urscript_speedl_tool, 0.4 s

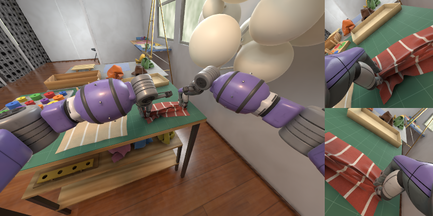R 106 345 473, -4 100 -1, -34 -1 94, 0, tips 12 41 122, 22 49 125, 5 53 125, -13 47 122. L -72 346 401, 2 100 2, 35 1 -94, 0, tips 14 -45 122, 21 -54 127, 4 -55 124, -12 -49 122. Base. Head 0 37. Camera 362, 0 60 80, 100 0 0

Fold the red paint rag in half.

speedl(in_tool([-0.001, -0.051, 0.000, 0.01, 0.00, 0.00]), a=5) # right
rq_move(255) # right
set_thumb([0.000, 0.000, 0.000]) # right
set_index([0.000, 0.000, 0.000]) # right
set_middle([0.000, 0.000, 0.000]) # right
set_ring([0.000, 0.000, 0.000]) # right
speedl(in_tool([-0.001, 0.067, -0.001, -0.01, 0.00, 0.00]), a=5) # left
rq_move(255) # left
set_thumb([0.001, -0.002, -0.002]) # left
set_index([0.000, 0.000, 0.000]) # left
set_middle([0.000, 0.000, 0.000]) # left
set_ring([0.000, 0.004, 0.000]) # left
set_base([0.000, 0.000, 0.000])
set_head([0.00, 0.00])
